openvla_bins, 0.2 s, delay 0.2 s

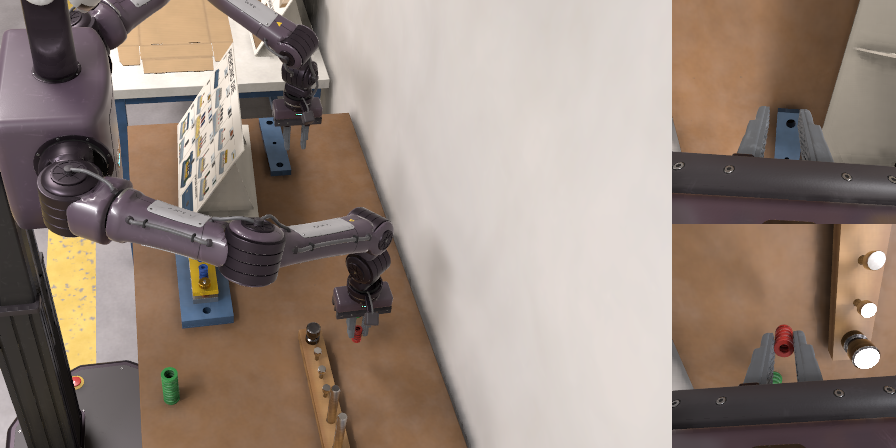R 45 218 1665, -7 71 70, -97 10 -20, 18. L -99 -195 1964, -9 71 70, -98 8 -20, 29. Base. Camera 1401, 8 -71 -70

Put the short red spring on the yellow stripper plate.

92 104 134 128 128 128 1 128 128 128 128 128 128 66 128 128 128
